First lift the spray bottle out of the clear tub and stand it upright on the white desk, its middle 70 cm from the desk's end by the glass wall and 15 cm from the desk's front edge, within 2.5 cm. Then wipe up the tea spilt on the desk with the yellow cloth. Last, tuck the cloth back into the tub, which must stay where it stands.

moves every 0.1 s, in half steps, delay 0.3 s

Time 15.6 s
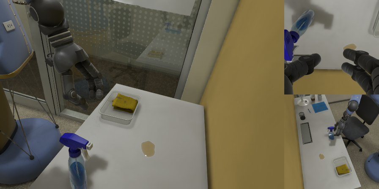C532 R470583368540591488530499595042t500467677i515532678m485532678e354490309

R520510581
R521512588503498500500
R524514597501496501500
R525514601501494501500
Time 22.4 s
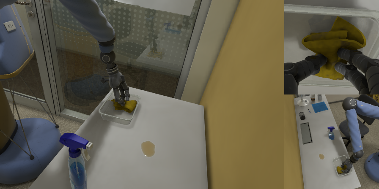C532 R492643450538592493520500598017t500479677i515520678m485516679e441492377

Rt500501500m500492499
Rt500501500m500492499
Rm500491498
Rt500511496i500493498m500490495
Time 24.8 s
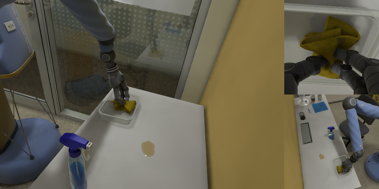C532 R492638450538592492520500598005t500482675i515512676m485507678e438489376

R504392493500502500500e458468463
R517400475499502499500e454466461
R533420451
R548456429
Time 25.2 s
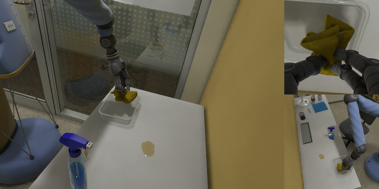C532 R492618449538592493521499598005t500482675i515512676m485507678e430482368

R558484413
R561504408499502499500
R560506409e480538444
R558506410e480536447
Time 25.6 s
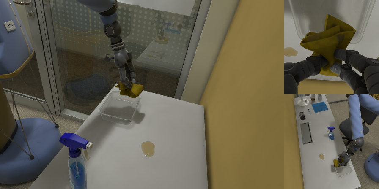C532 R502607435538592492521500598005t500482675i515512676m485507678e422481357

R560506409e481520463
R561506411499502496500
R558512410
R554532415
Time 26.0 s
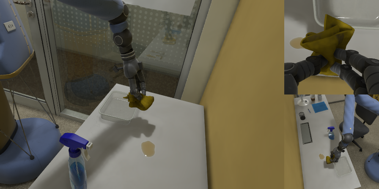C532 R513609418538592492522500598005t500482675i515512676m485507678e418486349

R549552424
R535576447
R522590468499500496500e526558492
R509590486e527556496
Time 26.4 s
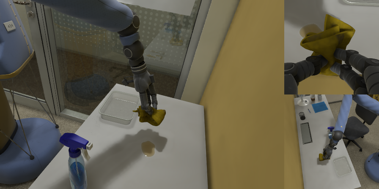C532 R527616397539592491522500597005t500482675i515512676m485507678e416493342

R500580497
R497560503
R496546504
R496524501
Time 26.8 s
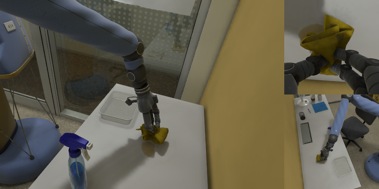C532 R530635392540591491522500597005t500482675i515512676m485507678e421502342

hold
hold
R497496503
R497496503500502500500
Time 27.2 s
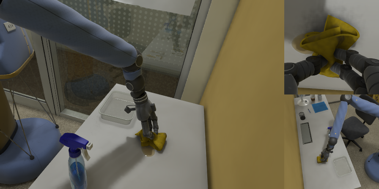C532 R530642392540591491522500598005t500482675i515512676m485507678e423505342

hold
R499496501
R499498501
R499506499
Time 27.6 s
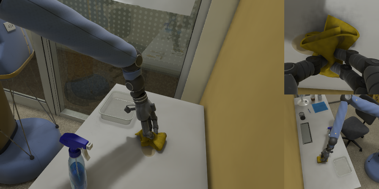C532 R530641392540591491523500597005t500482675i515512676m485507678e423505342

R497514494
R495514483
R491506473
R488498464
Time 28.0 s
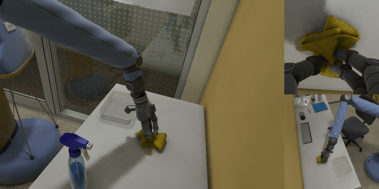C532 R530643392540591491523500597005t500482675i515512675m485507678e423506342

R487498460
R487500455
R485500453
R484500449
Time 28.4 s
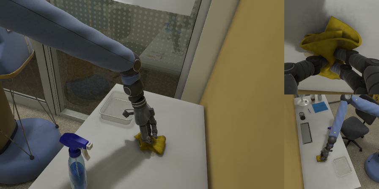C532 R528644385540591491523500597005t500482675i515512675m485507678e419507338

R483500445
R481500440
R480500442
R475500466
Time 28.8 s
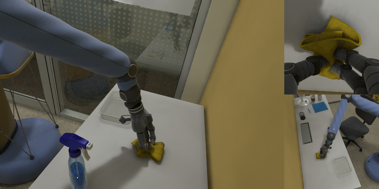C532 R526644375540591491523499597005t500482675i515512675m485507678e412509331

R472500500
R484500535
R503500558
R514498570i500484493
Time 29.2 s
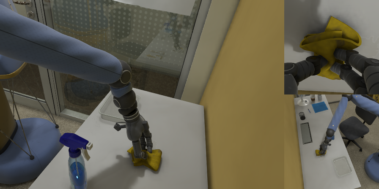C532 R521644368540591491523499597005t500482675i515512675m485507678e406510325

R516500571
R516500571
R516500571
R517498572
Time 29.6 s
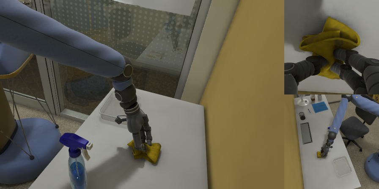C532 R523644380540591490523500597005t500482675i515512675m485507678e414507333

R521498568
R533500540
R545500506
R532500469
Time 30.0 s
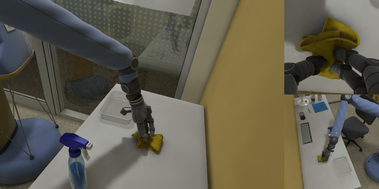C532 R527644394540591490523500597005t500482675i515512675m485507678e424504343

R505500445
R487498432500500500500
R480500430
R479500432
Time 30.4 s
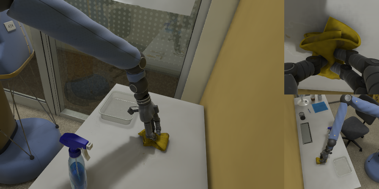C532 R533644390540591491523500597005t500482675i515512676m485507678e424505344

R480500430
R480500430
R479500432
R477500430
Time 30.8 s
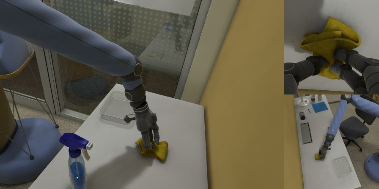C532 R530644377540591491523500597005t500482675i515512676m485507678e418506337

R477498436
R472500466
R467500504
R480500539
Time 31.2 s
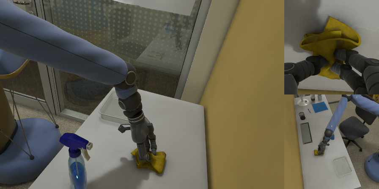C532 R526644362540591491523500597005t500482675i515512676m485507678e407509326

R499500559
R513500568
R517500570
R516500568
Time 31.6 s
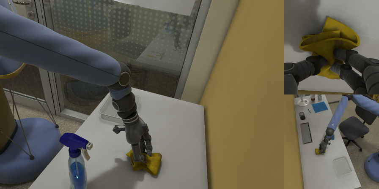C532 R523644367540591491523500597005t500482675i515512675m485507678e408508327

R514500567
R514498564
R513500562
R513500560
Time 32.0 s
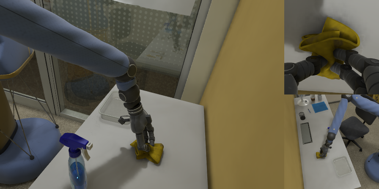C532 R526644380540591490523500597005t500482675i515511675m485507678e417505336

R515500558
R512500555
R510500551
R505500534
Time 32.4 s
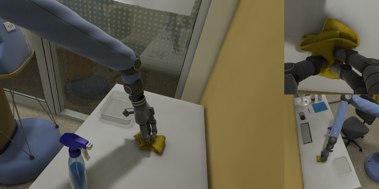C532 R530644392540591490523500597005t500482675i515511675m485507678e424503345

hold
hold
hold
R499474501
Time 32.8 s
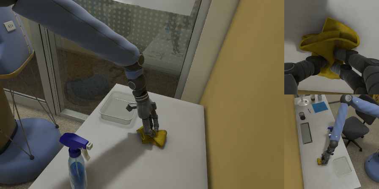C532 R531644398540591490523500597005t500482675i515511675m485507678e428502349

R499448504
R499424504
R497410503
R494398503
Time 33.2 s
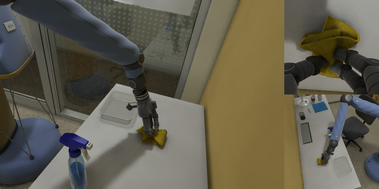C532 R532639398540591491523500597005t500482675i515512676m485507678e426500349

R491394508500500503500
R476398524
R457414542
R440442558e484472504
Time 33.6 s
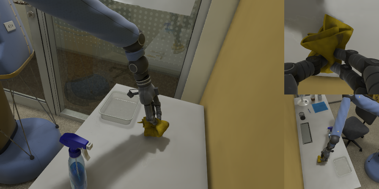C532 R531620399540591491523500597005t500482675i515512676m485507678e420490348

R429466571500498503500
R424486577
R421494579
R421496579
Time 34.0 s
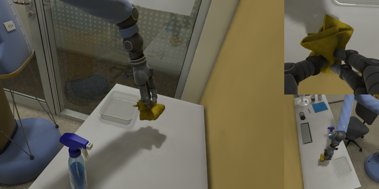C532 R520607410539592492522500598005t500482675i515512676m485507678e415483348

R421498579
R421504576500498503500e516488529
R424516574
R438544560
